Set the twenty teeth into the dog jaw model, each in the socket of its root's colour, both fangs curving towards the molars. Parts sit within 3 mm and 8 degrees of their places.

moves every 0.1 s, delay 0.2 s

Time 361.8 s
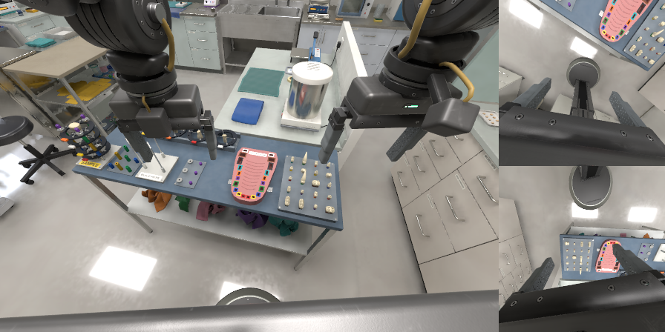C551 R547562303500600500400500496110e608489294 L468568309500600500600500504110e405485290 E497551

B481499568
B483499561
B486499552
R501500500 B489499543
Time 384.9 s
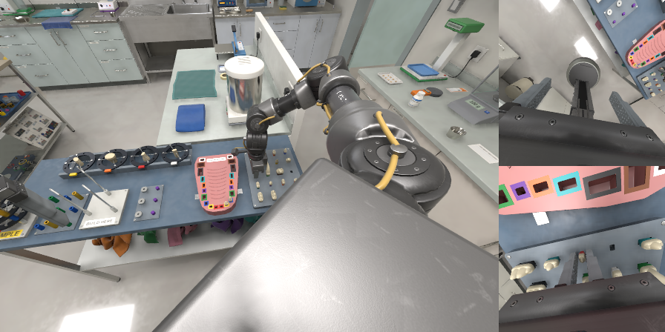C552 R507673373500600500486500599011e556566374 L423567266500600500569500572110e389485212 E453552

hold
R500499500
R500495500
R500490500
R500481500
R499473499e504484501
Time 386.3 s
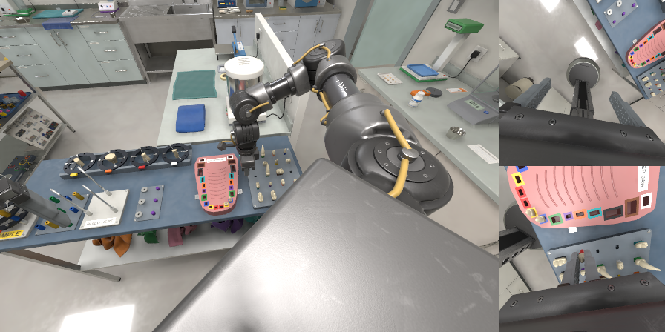C552 R494654358500600500486500599011e542557376 L423567266500600500569500572110e389485213 E453552

R465500459
R469502463
R475508471
R482516479
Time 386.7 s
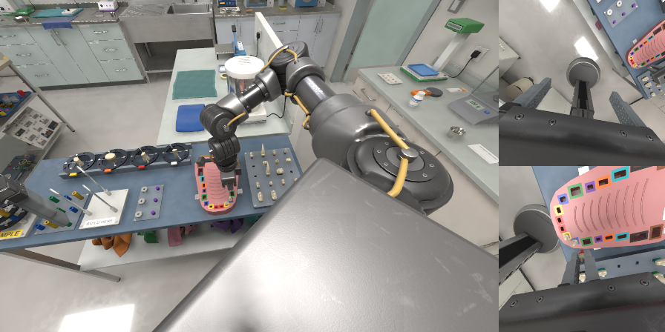C552 R479653341500600500486500599011e521559373 L423567266500600500569500572110e389485212 E453552

R490521488
R496521495
R500515500
R501510500
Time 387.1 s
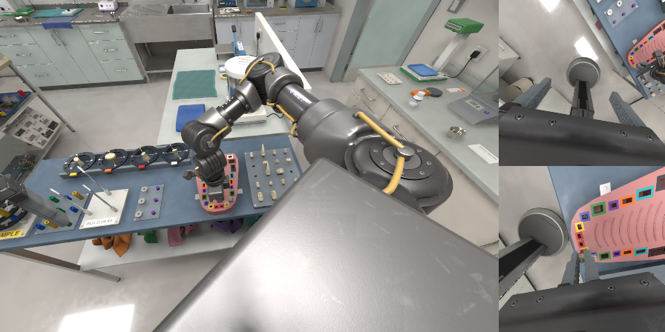C552 R473660334500600500486500599011e513566371 L423567266500600500569500572110e390485213 E453552

hold
R500502500
hold
R500500500
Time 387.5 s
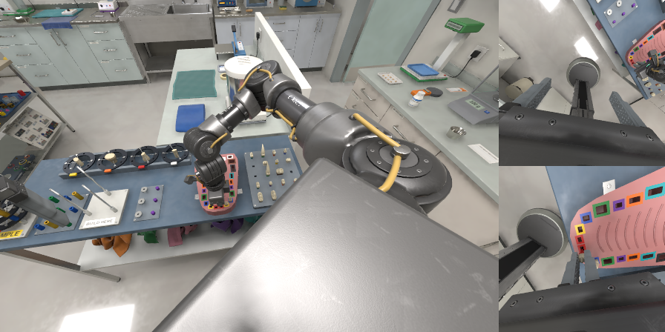C552 R472664334500600500486500599011e512568370 L423567266500600500569500572110e389485212 E453552

hold
R500502500
R500506500
R501511499
R500514499
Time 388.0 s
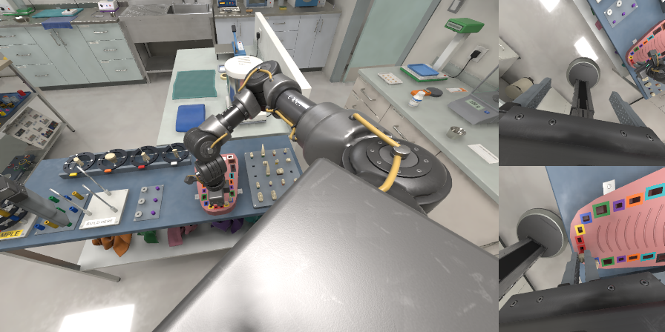C552 R472664334500600500486500599011e513568370 L423567266500600500569500572110e389485212 E453552

R500515500
R500513500
R500509500
R500504500
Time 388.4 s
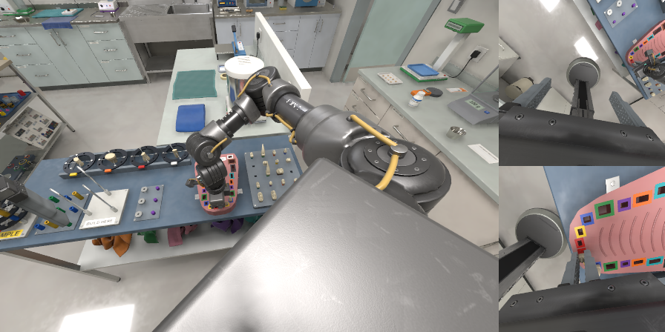C552 R473670334500600500486500599011e513572369 L423567266500600500569500572110e389485212 E453552

hold
hold
hold
R501501500500500500511
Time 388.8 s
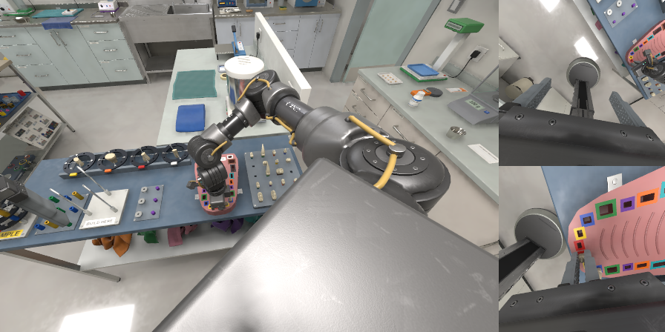C552 R472671334500600500486500599011e513573369 L423567266500600500569500572110e389485213 E453552

hold
hold
R500500500
R500498500
R500488500
